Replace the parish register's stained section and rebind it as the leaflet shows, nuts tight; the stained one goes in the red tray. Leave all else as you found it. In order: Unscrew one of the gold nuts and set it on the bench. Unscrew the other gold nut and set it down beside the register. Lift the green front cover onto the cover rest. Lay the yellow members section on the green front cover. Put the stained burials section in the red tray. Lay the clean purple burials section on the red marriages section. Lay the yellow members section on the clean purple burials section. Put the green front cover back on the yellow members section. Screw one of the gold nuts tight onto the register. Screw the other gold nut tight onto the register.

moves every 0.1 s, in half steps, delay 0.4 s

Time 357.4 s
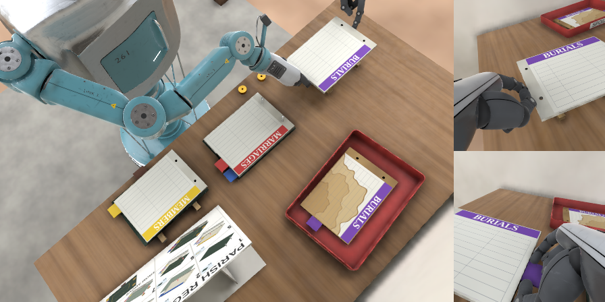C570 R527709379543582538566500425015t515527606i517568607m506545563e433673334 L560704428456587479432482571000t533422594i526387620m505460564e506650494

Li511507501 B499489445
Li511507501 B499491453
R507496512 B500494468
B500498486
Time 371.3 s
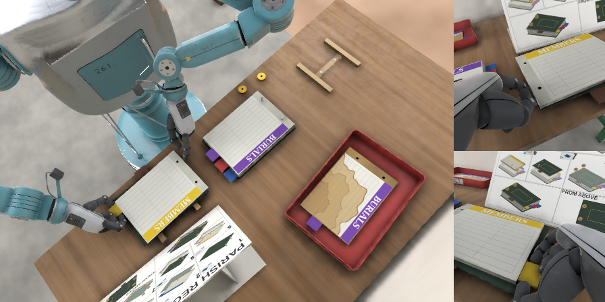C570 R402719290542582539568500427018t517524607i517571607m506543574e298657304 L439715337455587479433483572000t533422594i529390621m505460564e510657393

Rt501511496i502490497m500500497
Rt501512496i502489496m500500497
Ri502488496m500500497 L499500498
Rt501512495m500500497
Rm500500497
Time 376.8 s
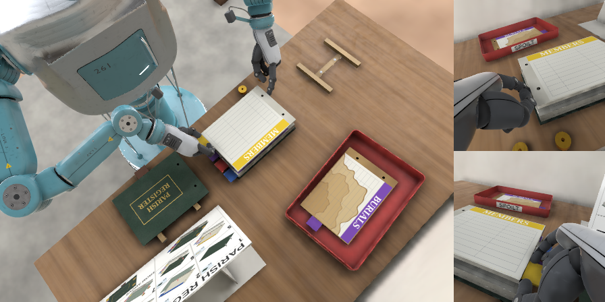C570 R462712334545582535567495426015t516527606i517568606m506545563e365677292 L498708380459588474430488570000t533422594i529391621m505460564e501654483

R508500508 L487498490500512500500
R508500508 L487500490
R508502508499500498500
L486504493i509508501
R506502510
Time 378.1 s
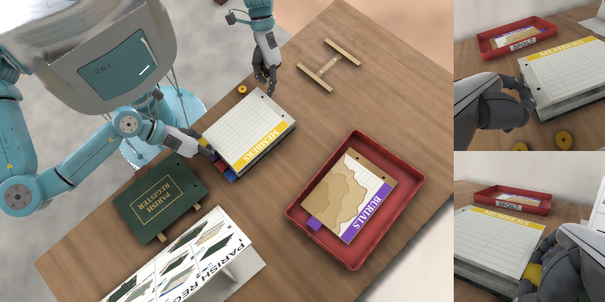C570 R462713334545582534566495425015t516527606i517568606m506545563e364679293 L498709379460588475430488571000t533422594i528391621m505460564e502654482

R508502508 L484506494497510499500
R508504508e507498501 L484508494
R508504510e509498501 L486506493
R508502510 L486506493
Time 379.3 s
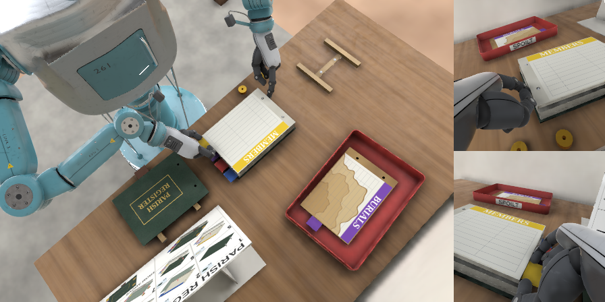C570 R462716334545582534566494426015t516527606i517568606m506545563e364679293 L498711380461588474430490571000t533422594i529390621m505460564e502654482

R508490510 L483502496
R508486510498496501500 L483500496498510505500
R508486510 L485500495498510505500
R506492510 L484500494
R506500510 L484504494
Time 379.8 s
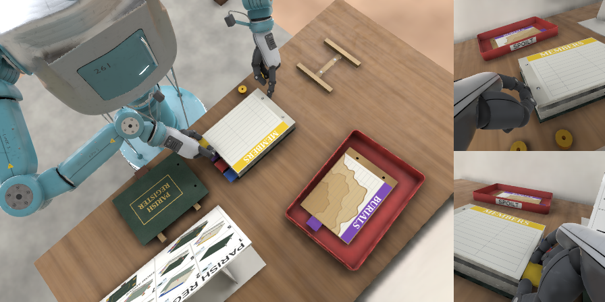C570 R462715334545582534566494425015t516527606i517568606m506545563e364679293 L498711380461588473430490570000t533422594i529390621m505460564e502654482

R508502508 Li509509501
R508502508 L486506493
R508502508 L486506493
R508504510 L484506494i509510502
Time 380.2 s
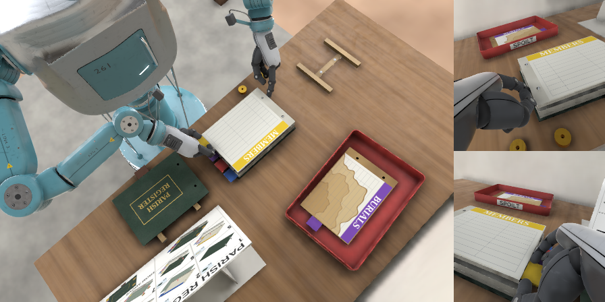C570 R462714334544583534567494426015t516527606i517568606m506545563e365678292 L497711380459587473430489570000t533422594i529390621m505460564e501654483

L484504494i509509502
hold
Li509509503
hold
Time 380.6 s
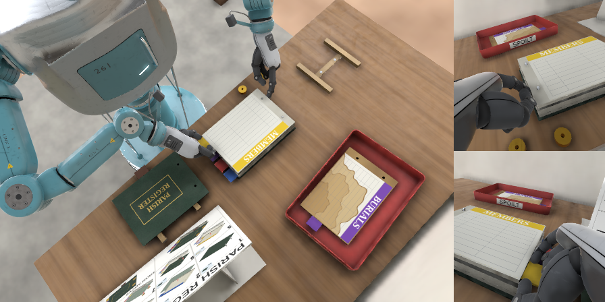C570 R462715334544583534567494426015t516527606i517568606m506545563e365679293 L497712380459587473430489570000t533422594i529390621m505460564e502654482

L484502494i509510503
R506504508 L484504492
R506508508501498497500 L485508491500510500500
R508506510
R508502510 L487502495
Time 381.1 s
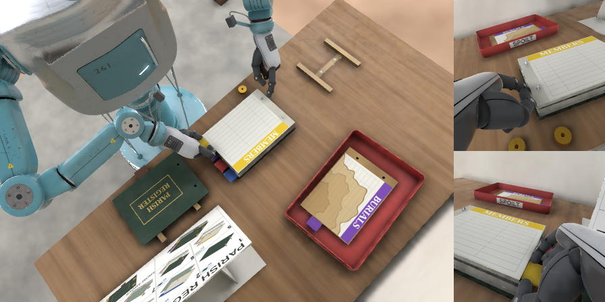C570 R462716334544583534567494426015t516527606i517568606m506545563e365679293 L497713380459587473430489570000t533422594i529390622m505460564e502654482

R506498508 L491502499
R504498505 L497502503i509508501
R503496503 L501500508
R503496501 L505500511
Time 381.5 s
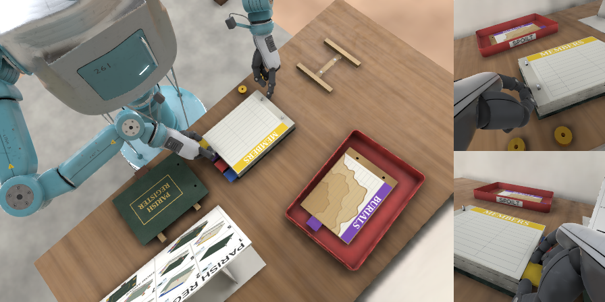C570 R462717334545582534567494426015t516527606i517568606m506545563e364680293 L497714380460588474430489570000t533422594i529391622m505460564e502654481

Li505505501
hold
L497500499i501501500
R503498501 Li499500500
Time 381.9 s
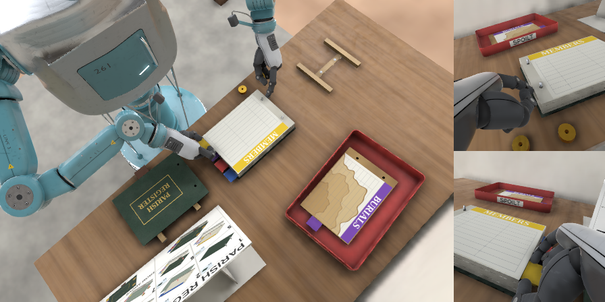C570 R462717334545582535568494427015t517527606i517568606m506545563e363680293 L499714381459587474431489572000t533422594i535395622m505460564e501653483

Rt503509497i501491496 Li499499500
Rt501503499i500497499 Li499498500
Rt500499500i500501500 L500500500500502500500i499498500
R500498500t499499500 Li499497499
Rt500498500i500502500 L500500500i498497499
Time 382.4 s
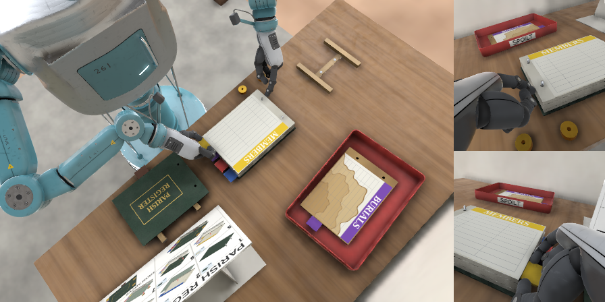C570 R462717334545582535568494427015t517526606i517568606m506545563e363680293 L499714382458587475432489573000t533422594i536396623m505460564e500653484

Rt500497500i500502500 Li495496499
Rt499493501i499506500m500500502
Rt499493500i499506500m500499505
Ri499505501m500500506
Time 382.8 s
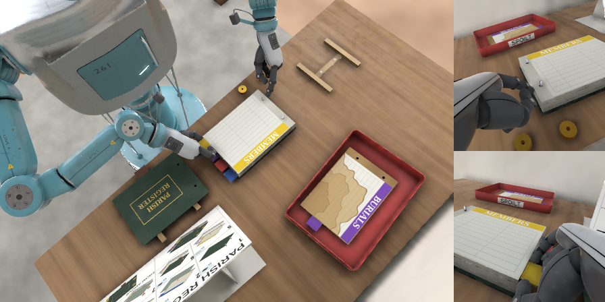C570 R462717334545582535568494427017t517525606i517570607m506545563e363680293 L499714382458587475433489573000t533422594i534393622m505460564e500653484

Rm500500506
Rt500499500m500500506
hold
hold
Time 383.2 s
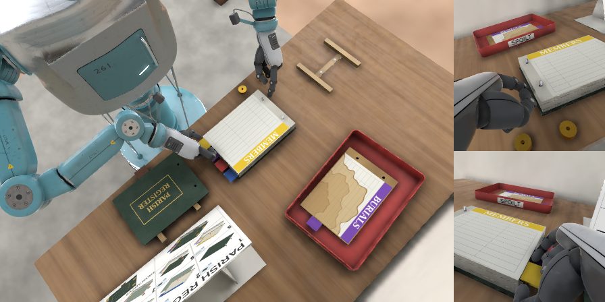C570 R462717334545582535568494427026t516518607i516576607m506544566e363680293 L499714382458587475433489573000t533422594i529390621m505460564e500653484

Rm500500501 L501498502
hold
R499500498 L503498501
R499498498 L502496499
R497486499 L503484501
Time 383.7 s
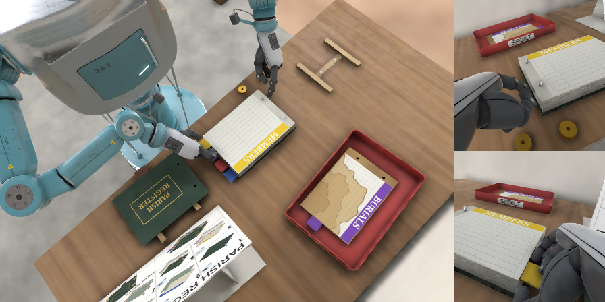C570 R462717334545582535568494427028t516517607i516577608m506544573e364680293 L499714382458587475433489573000t533422594i529390621m505460564e500653484

R497472499e503478492 L502472504
R497466497 L502468504
R498470496 L503472501
R499482498 L502482499
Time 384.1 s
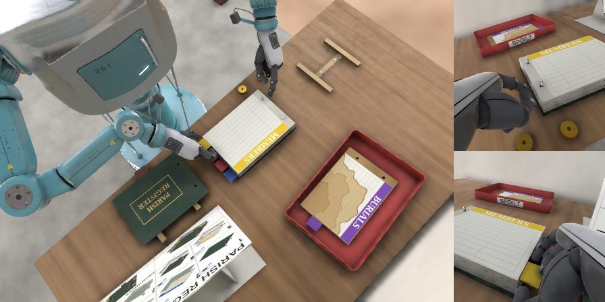C570 R462717334545582535568494427028t516517607i516577608m506544574e363680293 L499713382458587475433489573000t533422594i529390621m505460564e500653484

hold
hold
hold
R492500497496494502500t500499500i500501500 L494502485497506499500
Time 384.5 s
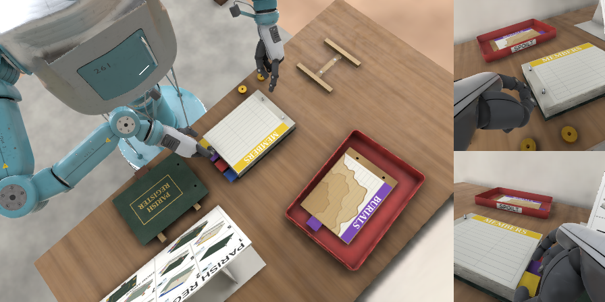C570 R461711333545582535568494427028t516517607i516577608m506544574e364676291 L500707383458587475433489573000t533422594i529390621m505460564e499653485

R486500493490488502500 L487502469496514495500
R478498490486480502500 L479502450492524492500
R473498487481476501500 L473502435490530491500
R469498487479472502500 L468502429490532491500
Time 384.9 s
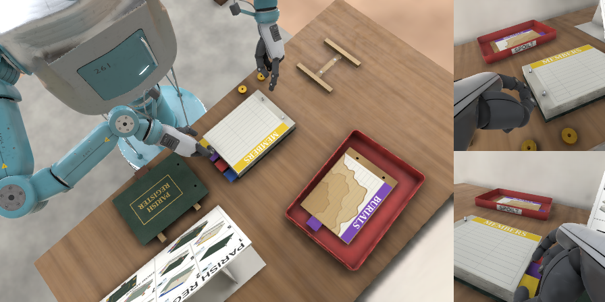C570 R461710333545582535568494427028t516517607i516577608m506544574e364676291 L500706382458587475433489574000t533422594i529390621m505460564e499653485

R467498488477470503500 L469502426489532489500
R468496485477470503500e466458486 L469502426489532489500
R468498485478470505500 L467504427489532489500e539492416
R468498485478470505500 L467504427487534490500
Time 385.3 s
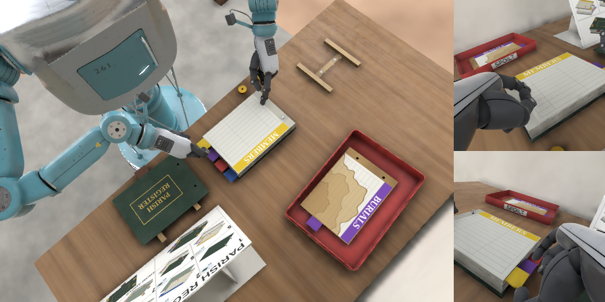C570 R456709331539587531578487439030t516516607i516578608m506544574e359672289 L495707371458588478447497585000t533422594i529390621m505460564e506652477

R467498488477470503500 L469502426487534490500
R467498488477470503500 L470502428490532491500
R467498488477472503500 L469502426489532489500
R467498488477472503500 L469502426487532490500
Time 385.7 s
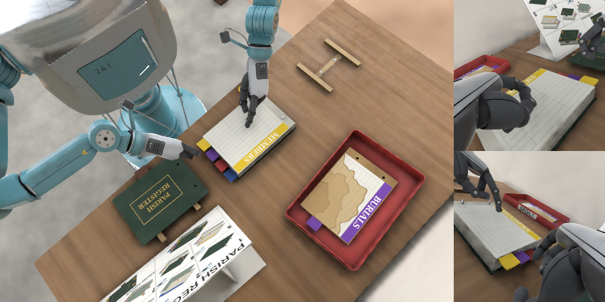C570 R449709328530592524590480461030t516516607i516578608m506544574e351664286 L488708356460590481470507595000t533422594i529390621m505460564e515651460

R467498488480470504500 L467502427487532490500
R469498487480470504500 L470502428489532489500
R468498485477470503500 L470502428489534489500
R466500486477470503500e478456505 L470504428489534489500
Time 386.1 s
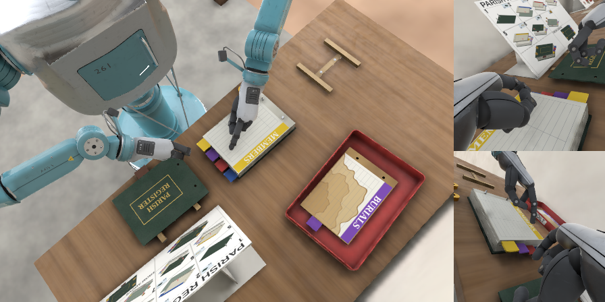C570 R441709325525596513596477484030t516516607i516578608m506544574e344657285 L481708340462591483495516599000t533422594i529390621m505460564e520650441

R467500488478470505500 L469504426487532490500
R467498488478472505500 L469502426487532490500
R465500489478472505500 L469504426487534490500
R465500489477470503500 L467502427489534489500e464532420
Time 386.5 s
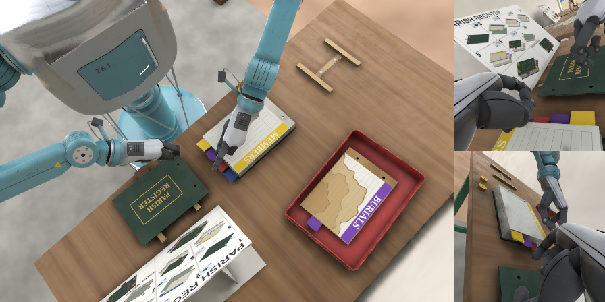C570 R434709321521598503597479509030t516516607i516578608m506544574e338650286 L475709325465592485520523595000t533422594i529390621m505460564e520651422

R466498486477470503500e480468509 L467502427489532489500e457526418
R467498488477470503500e476480510 L469502426486532488500e450524417
R465502489478470505500e473492509 L470506428487532490500e441522416
R467506488478472505500e475502508 L471508430489532489500
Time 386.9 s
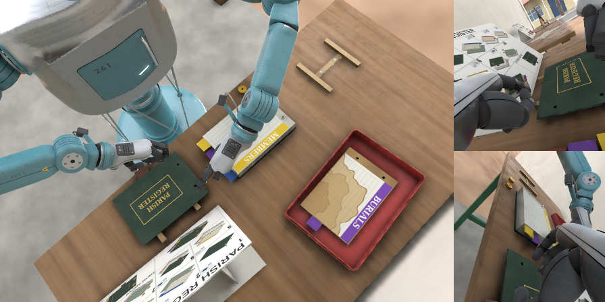C570 R427709319519598491593485533030t516516607i516578608m506544574e334641287 L468710309467593486544528585000t533422594i529390621m505460564e515660406

R471512488480474504500 L472516438489528489500
R482526493488482503500e489524500 L479528461492518492500
R492534497494492500500 L491536484497508497500
R497526499 L498526496
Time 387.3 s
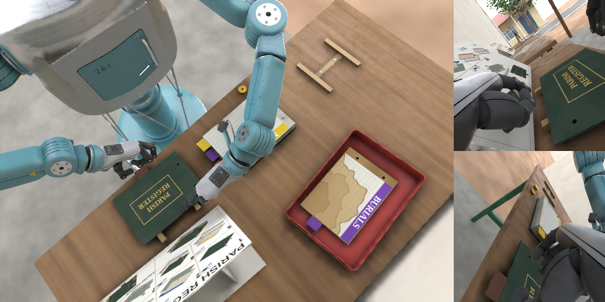C570 R420708315520596479584494554030t516516607i516578608m506544574e329636289 L461710294470594486565531569000t533422594i529390621m505460564e504665388

R500508500
hold
L502500499
hold
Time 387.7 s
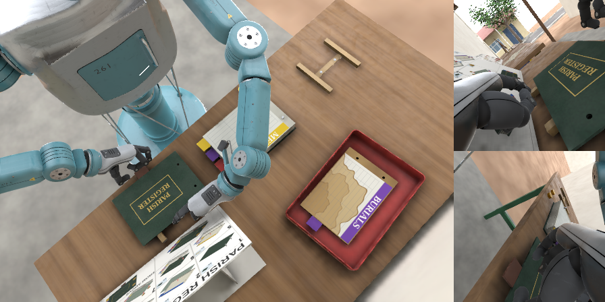C570 R416714314522594474578500563030t516516607i516578608m506544574e325640289 L458716287472595485574531560000t533422594i529390621m505460564e492669376

hold
R503508501 L499508503500494500500
R503516501 L500516506500490500500
R504522500 L501522508500488500500
